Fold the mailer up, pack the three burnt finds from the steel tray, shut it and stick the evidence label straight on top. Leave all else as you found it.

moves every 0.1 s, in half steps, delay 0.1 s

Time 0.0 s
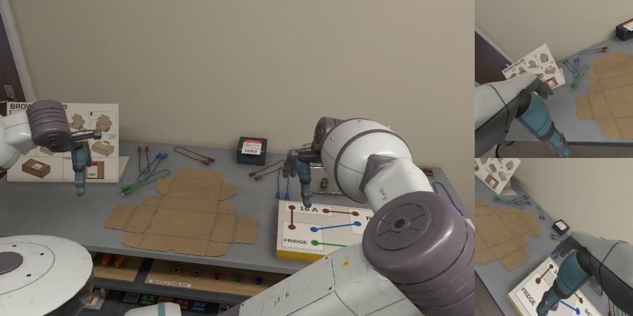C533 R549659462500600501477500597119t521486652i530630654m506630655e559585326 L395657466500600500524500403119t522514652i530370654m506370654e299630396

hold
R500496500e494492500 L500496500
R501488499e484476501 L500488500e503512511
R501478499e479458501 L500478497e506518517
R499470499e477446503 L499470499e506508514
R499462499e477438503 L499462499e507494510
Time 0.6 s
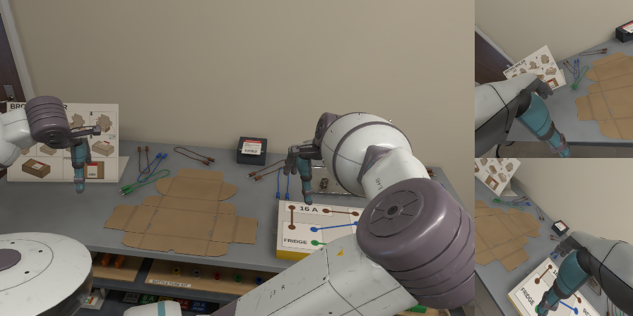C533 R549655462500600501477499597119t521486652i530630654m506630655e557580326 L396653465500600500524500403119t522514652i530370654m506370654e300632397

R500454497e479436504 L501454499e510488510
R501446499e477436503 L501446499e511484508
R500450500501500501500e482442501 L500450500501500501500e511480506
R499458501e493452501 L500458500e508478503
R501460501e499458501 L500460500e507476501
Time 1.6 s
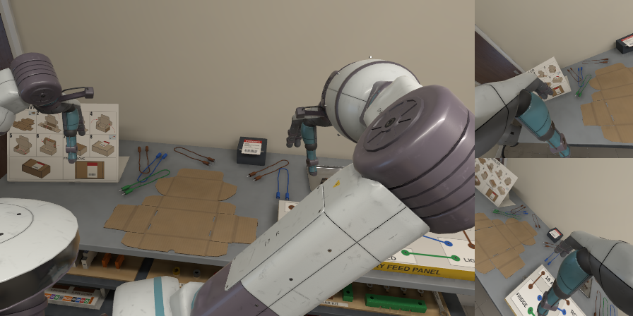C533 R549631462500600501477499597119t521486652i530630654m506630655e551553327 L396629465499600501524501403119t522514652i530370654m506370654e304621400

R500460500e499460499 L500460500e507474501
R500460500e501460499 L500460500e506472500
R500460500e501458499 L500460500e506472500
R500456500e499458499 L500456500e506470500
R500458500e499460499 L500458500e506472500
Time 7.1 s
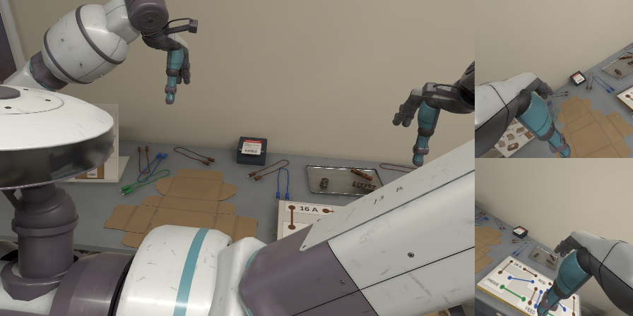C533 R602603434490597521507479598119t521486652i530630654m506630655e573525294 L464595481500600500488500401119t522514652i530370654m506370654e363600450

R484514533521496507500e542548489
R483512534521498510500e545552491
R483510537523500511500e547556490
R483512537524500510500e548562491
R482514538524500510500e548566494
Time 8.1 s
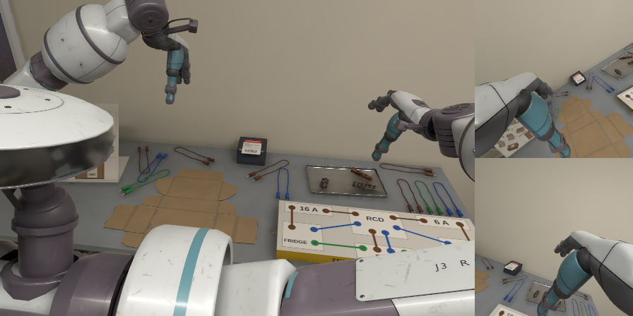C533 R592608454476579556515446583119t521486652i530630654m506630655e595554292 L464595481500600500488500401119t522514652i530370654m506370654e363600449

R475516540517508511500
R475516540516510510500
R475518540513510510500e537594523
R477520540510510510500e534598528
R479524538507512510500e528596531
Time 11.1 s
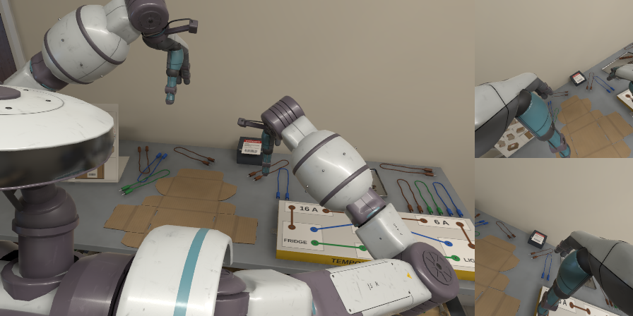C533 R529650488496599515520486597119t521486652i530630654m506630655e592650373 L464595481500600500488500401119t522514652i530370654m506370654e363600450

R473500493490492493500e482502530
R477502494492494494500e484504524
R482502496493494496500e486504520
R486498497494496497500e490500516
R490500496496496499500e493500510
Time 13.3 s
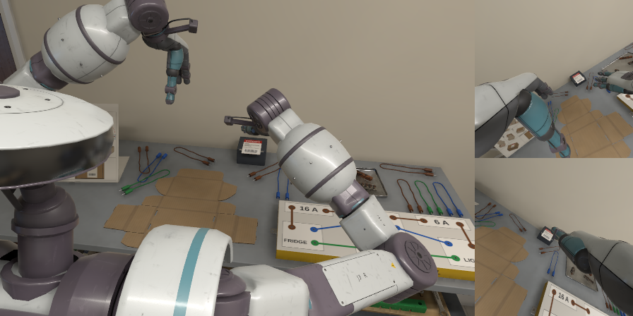C533 R522650486501600507513493599031t573628592i537670628m506690626e587651380 L464595481500600500488500401119t522514652i529370654m506377654e362600449

Rt499500500 Li493500499m502558448
Rt499500500i501504495 Lm503534450
hold
Ri500500499 Lm501503489
hold
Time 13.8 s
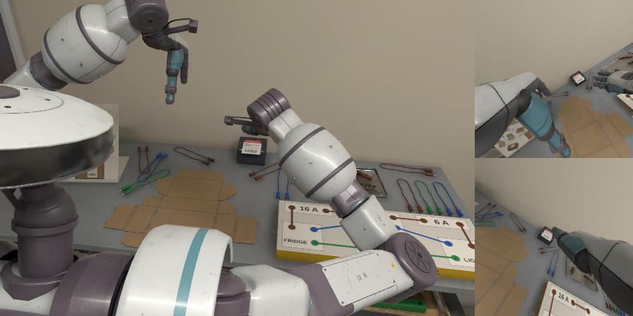C533 R522650486501600507513493599034t572628592i538674623m506690626e587651380 L464595481500600500488500401086t522514652i522371653m508444596e362600449

Ri500500499
R493508501500498500500i500505493 L501510507t500498501i500509502e493498499
R466542509499494496500 L503548534t500495501i500512502e469484492
R436578516499490493500 L503586562497500500500t500492501i500514501e450468484
R421594520497488492500 L499604578t500489501i500511500e456488487
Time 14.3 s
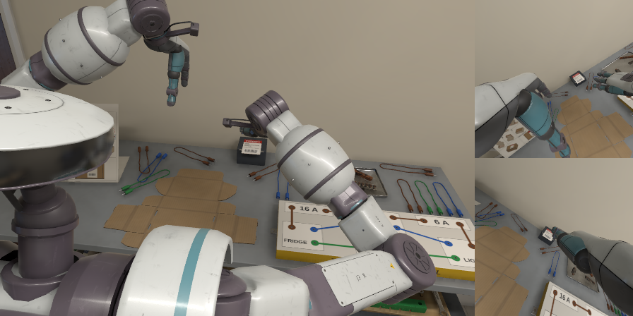C533 R520653486502600507511493599033t573628591i537673625m506690626e586652381 L465599484500600500488500401080t522512652i522379654m509445593e360598449

R421594520497486492500i501504495 L499606581497500497500t500488501i500510500e480526497
R422592518499486493500 L503608576i500510498e496554504
R425592516500488492500 L506606574499500499500t499495499i500511493e501558504
R425592516500488492500i500500499 L506604571t500494499i502510487e507560504
R424590517500486494500 L504604572500500500500t500492500i501504492e516570504
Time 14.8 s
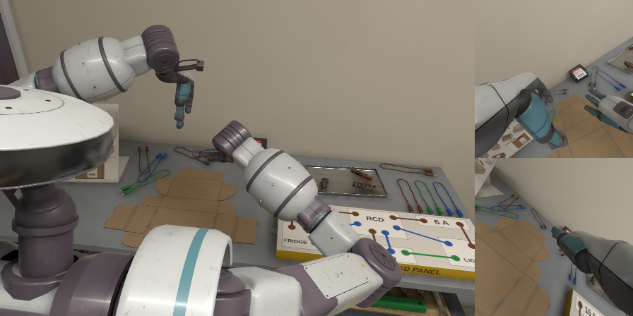C533 R497681492510599505498495600034t573628591i537675623m506690626e572666389 L465630506499600496488496401053t521496654i522400649m509445593e356607448

R425594516499486493500i500500499 L503610574499500499500t500492498i501503492e518570504
R432590517499488493500i501505493 L501610575499500499500t501490491i501503494e517558503
R446582517500492497500 L503608574t502489483e521552501
R463572514501496499500 L504608572500500500500t502490491i500502500m500500499e527550501
R479564513 L506610571500500500500t499492501i501508498m500500497e533548501
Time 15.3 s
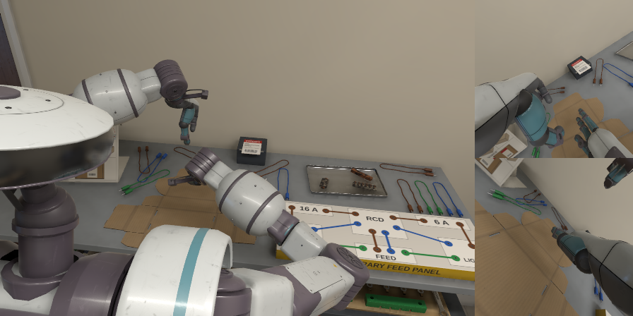C533 R480704496515599505487497599033t573628591i537673624m506690626e560675393 L465658525499600494488494401034t524480641i524407637m509445593e363622449

R486556511 L507614569500502500500t499501499i500499500m500501500e538550501
R494530508 L509608568500500500500t500500497i500499500e542546500
L510600564499500499500t501502493i499496500e549540501
R503500500 L513592558i500498500e555536501
L517584554m500499500e559532500
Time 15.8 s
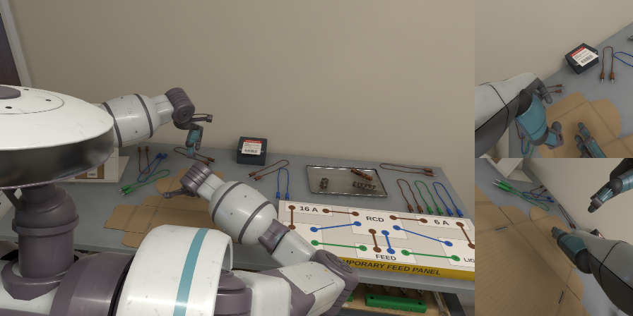C533 R477714498515599505487497599034t573628591i538674624m506690626e558678393 L467686543499600491487491401030t524477638i524407637m509446593e376633450

L518580552500500500500t500500499
L518580552
L520576551500500500500
L516566544
R500500500500498500500 L510538524
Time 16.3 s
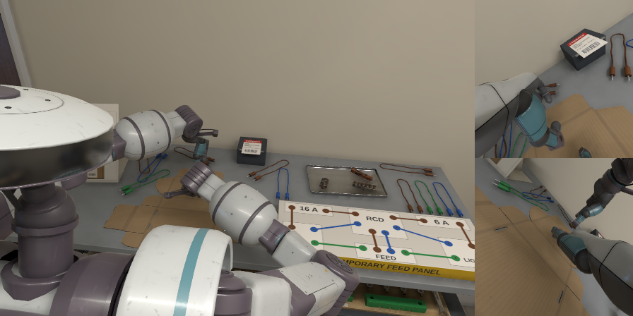C533 R478714498515599505487497599034t573628591i538674624m506690626e558678393 L472707557499599489487489402031t524477636i524406637m509445593e397639449

L504514507
hold
hold
R500524500 L503518503500498500500
R500548500 L507534507
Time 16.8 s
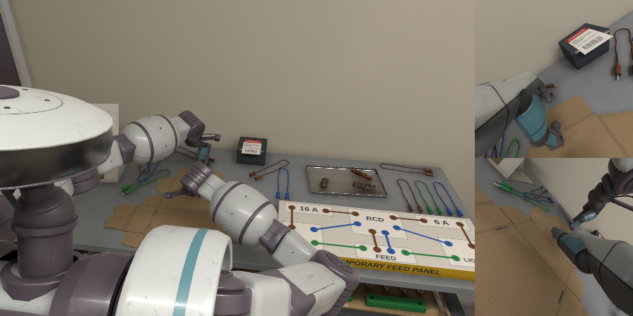C533 R477714498515599506486496599034t573628591i538674624m506690626e558679392 L472710559499599490487490401031t524477636i524406637m509445593e400640448

R501554499 L507540504500498500500
R500542500 L503528503
R501544499 L500514500
R501548499i501501498
R501542501m501498502
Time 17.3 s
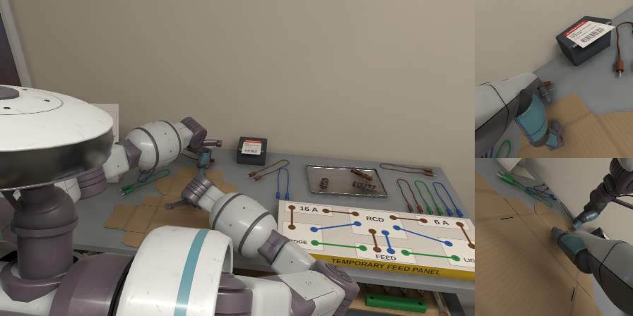C533 R477723498514599509486493599037t573628591i536678619m505692623e557683389 L474716559499600490488490401031t524477636i524406637m509445593e404642447

Ri503496504
R503530503i504495504m503495505
Rm503495506 L500510503
Ri505496503m503495506 L499510501
Ri505494505m503492510 L499508496
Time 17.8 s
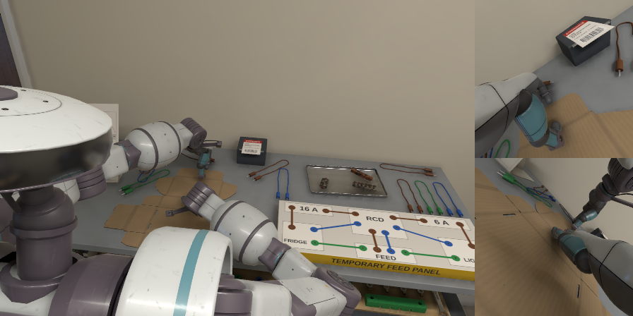C533 R477725498513598514486488598040t573628591i536681614m505694619e558685386 L474716559499600491488491401031t524477636i524407637m509445593e404643447

Ri504492508m503491511 L497508489i499498502
Ri504493508m502490512 L497508483e470500504
Ri504493508m502490512 L496508482
Ri504493509m502492510 L496510482
Ri504493509m502491511 L494512483i500506500
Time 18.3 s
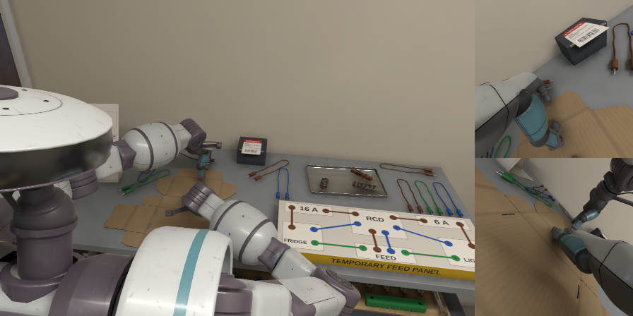C533 R478725499514598514487488598039t573628591i537680614m506693621e558685386 L474715556499600491488491401035t524477636i523399639m509445593e396643448

Ri504493509m502490512 L494508489i501510499
Ri504492510m502488513 L496502493i501514498
Rm501488513 L497492494i502517497
Ri503492509m501488513 L499482493i502519497
Ri503493508m501488513 L500472489i502521496
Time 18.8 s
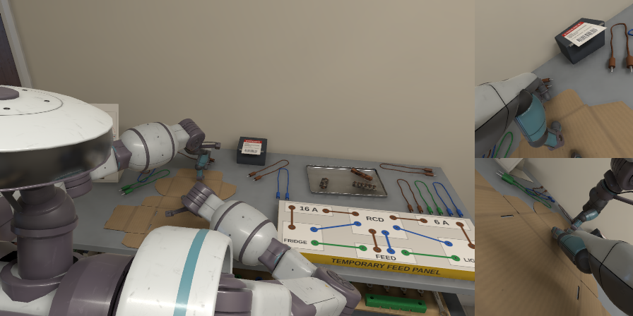C533 R477725499513598515487487598037t573628591i538678617m507691624e558685386 L473713554499600491488491401037t524477636i523395639m509445593e393642448

Ri503493508 L500468483i503522495
Ri503492509 L499464476i503523494
Ri503493508m500489512 L499468470i503523493
Ri502493508 L496478487i499496501
L499494499i498489503
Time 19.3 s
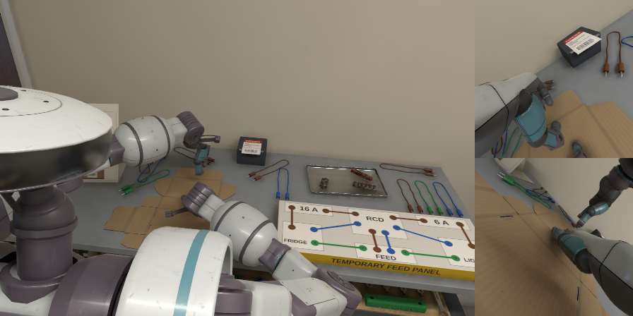C533 R477724498513598515486486598036t573628591i538678619m507690625e558685386 L472704548499600491488491401025t524477636i526419633m509445593e386640449

Rm500489511 Li498489503
Rm500490510
hold
Rm500489511
Ri502493508 L501506507
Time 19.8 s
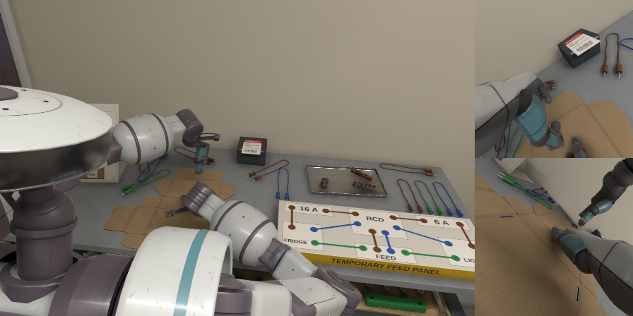C533 R477724499513598515486486598036t573628591i538678619m507690625e558685386 L472703548499600490488490401031t524477636i524407637m509445593e386640449

L501508510
Ri502493507 L501508510
Ri502494506m500489511
hold
Ri502493507
L501506507
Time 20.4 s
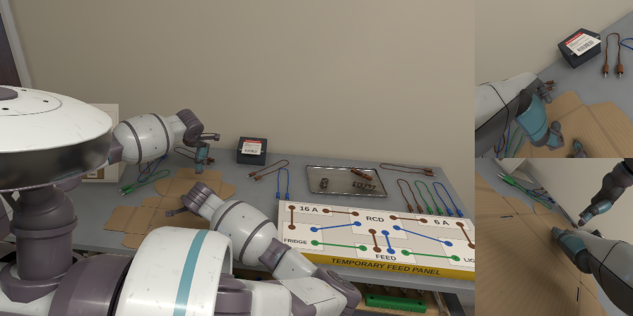C533 R477724499513598515486486598035t573628591i538677619m506690626e558685386 L472704549499599490488490401031t524477636i524407637m509445593e387640449

L500506534
L500508562499498501500
L501524558
L503544534500498500500
L500554514e523514494
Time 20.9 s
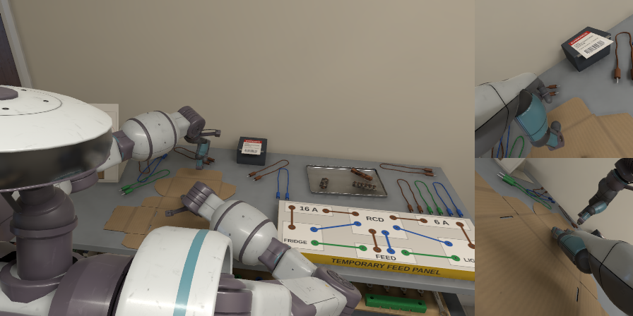C533 R477724499513598515486486598035t573628591i538677619m507689626e558685386 L472706558499599489489489401031t524477636i524407637m509445593e398638449

L499552504e510514496
L497546503e507516496
L500540503e507516496
L501524504e504510499
Li500498501
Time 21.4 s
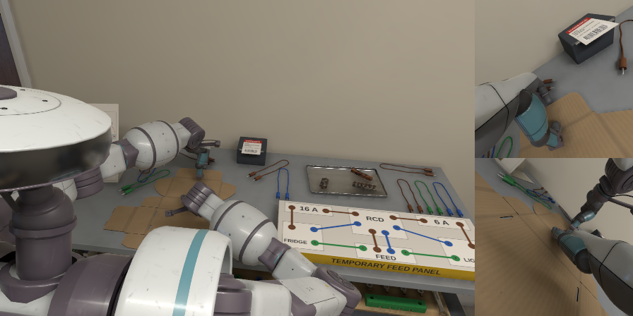C533 R477724499513598515486487598035t573628591i538677619m506689626e558684386 L472716559499599490490490401030t524477636i524408636m509445593e402642447

Ri502493508 L501514501499500501500
Li499497502
hold
L501514496i499497503
L500516489
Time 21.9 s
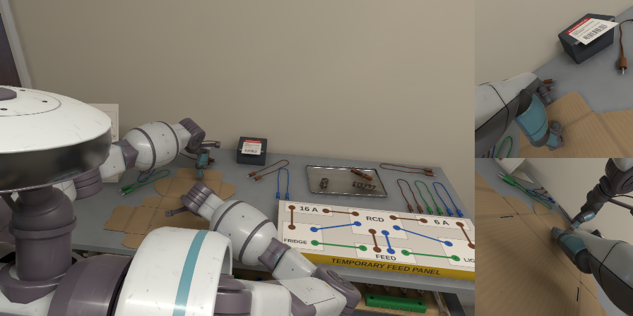C533 R477724499513598515486487598035t573628591i538678619m506690626e558685386 L472716559499600491490491401031t524477636i524407636m509445593e402642447

L499516484
Rm500490511 L499518482
L499518482i500501502
L499520482
L499520484i501507501
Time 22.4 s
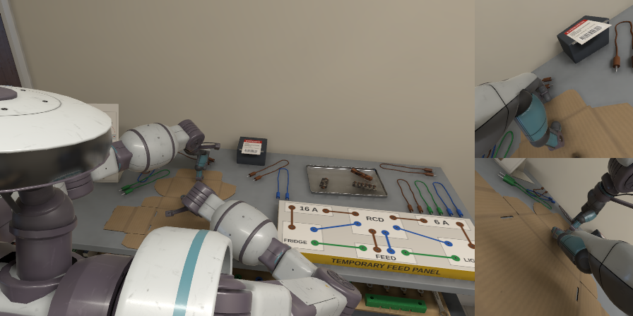C533 R477724498513598515486487598036t573628591i538678619m506690626e558685386 L472715554499600492490492401036t524477636i523397639m509445593e394644447

L497520489i501511500
L497514492i501514499
L499506493i502517498
R504530501 L499496493i502519497
Ri502492508m500490510 L499486490i502521496
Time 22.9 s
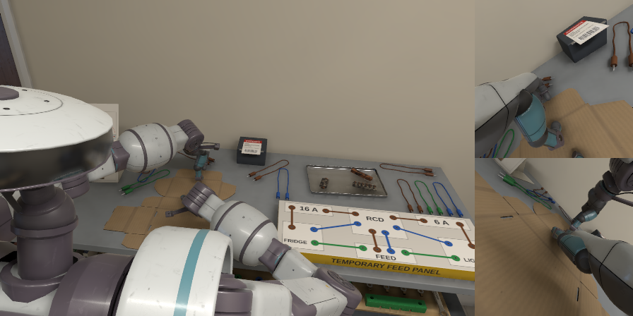C533 R477724499513598516485486598035t573628591i538677620m506690626e558685386 L471714553499600491490491401037t524477636i523395640m509445593e392644448

L500476486i502523495
L501474482i503525494
Ri502494506 L501472476i503526493e470484504
L501474470i504526493
Rm500492508 L501488473i504525493
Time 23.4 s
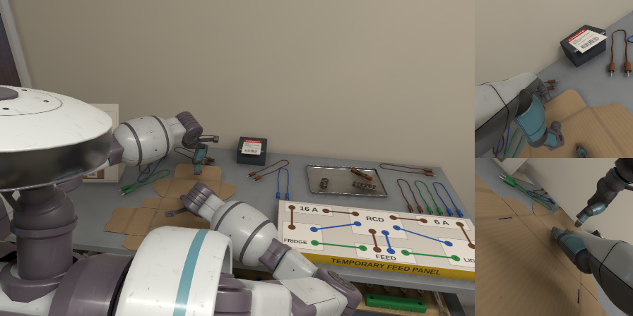C533 R477724498513598516485486598034t573628591i538676621m506688627e559685386 L470704550499600492490492401032t524477636i524405637m509445593e385639449

Ri502495506 Li503520494
Ri502495506m500492508 Li501510498
Ri502495506m500492508 Li498492504
Li497485505
Ri501494506 Li497485504
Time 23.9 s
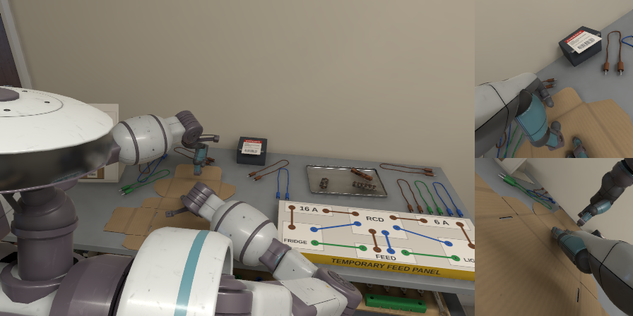C533 R477724498513598515485486598035t573628591i538678619m507689626e558685386 L471704547499599490490490401025t524477636i526418634m509445593e384640449

Ri501495506 Li499491502
Ri501494506 L500508506
hold
Ri502495506
Ri501494507 L500506503
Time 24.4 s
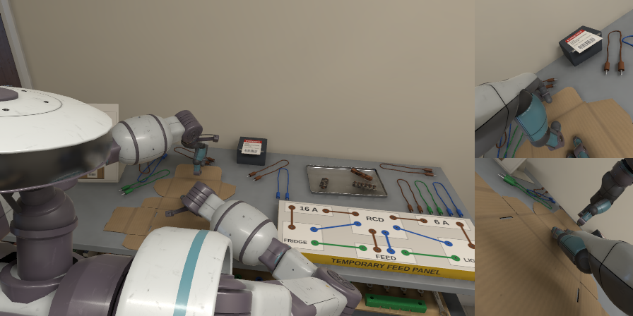C533 R477724498513598515485487598036t573628591i538678619m506690625e558685386 L471704547499599490490490401031t524477636i524406637m509445593e384640449

hold
Rm500491510 L501508513
L500512531499498499500
Ri502494506 L501520544
Rm501491510 L499536547500498500500
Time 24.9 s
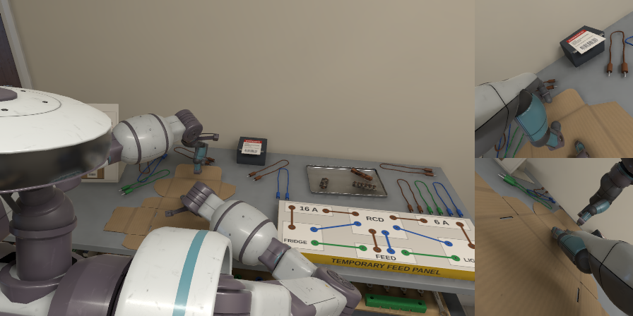C533 R477724498513598515485487598036t573628591i538678619m506690625e558685386 L470706552499599489491489401031t524477636i524406637m509445593e389640449

Ri502493506 L499548538
L497554525
Ri501493507 L497544508
Ri501494506 L499528493
L496512482
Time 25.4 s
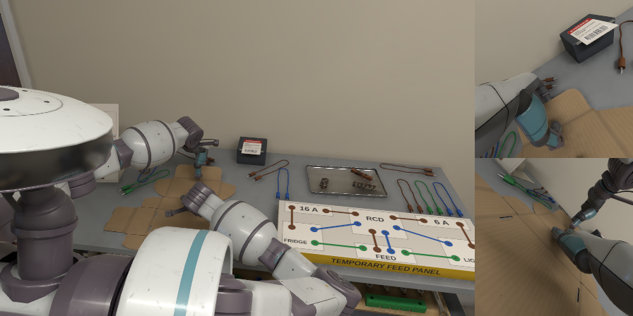C533 R477724499514598515486487598036t573628591i538678618m507690625e558685386 L470715556499599490491490401031t524477636i524406637m509445593e395643448

Ri501495506 L496502473e459500501
Rm500490511 L497488472e456492501
L497474472497500500500m499501500e459490504
Ri500492509m500490510 L497474466493500501500i500503499e463492503
Rm500491509 L497474460487500501500i500506499e472490503
